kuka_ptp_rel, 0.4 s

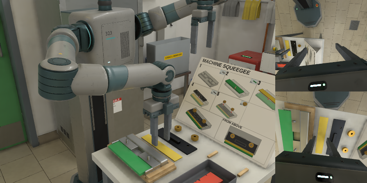R joints 88 41 -98 119 -96 82 -90, 518 -177 36, 0 0 -100, 20 98 0, 48. L joints 118 46 -90 124 -63 96 -101, 452 205 296, 0 0 -100, 0 100 0, 128. Torso joints 725. Base. Camera 1005 -836 579, -62 68 -39, 75 67 -2

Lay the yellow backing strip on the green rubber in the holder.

R: PTP_REL {A1 -1.61, A2 -0.18, A3 -0.61, A4 -0.51, A5 -1.83, A6 -0.91, A7 -0.01}
